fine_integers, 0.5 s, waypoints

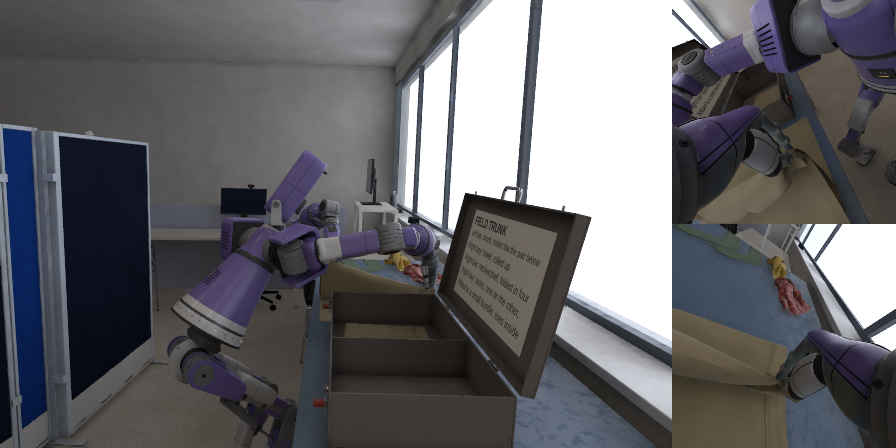R 675 -235 84, 0 0 -100, 82 58 0, 0, tips 12 48 121, 20 54 125, 3 57 126, -12 51 122. L 354 -7 182, -1 0 -100, 41 91 0, 0, tips 18 -45 122, 24 -58 125, 4 -58 125, -13 -54 122. Base. Camera -634 -1438 543, 58 81 -12, 82 -58 3
67538,-23493,8406,-14405,-27884,50,0,1171,4768,12092,2012,5419,12492,308,5714,12554,-1238,5109,12203,35374,-742,18249,-6623,-30624,4,0,1765,-4510,12169,2450,-5833,12516,427,-5798,12468,-1266,-5385,12187,0,0,0

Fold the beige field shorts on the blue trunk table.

66886,-24549,7970,-14415,-27911,-464,0,2015,7396,10532,1965,3539,11564,450,4549,11981,-1237,5133,12199,33571,-3330,16150,-6673,-30796,-473,0,1979,-7319,10556,1996,-3839,11610,479,-4824,12006,-1264,-5359,12180,0,0,0
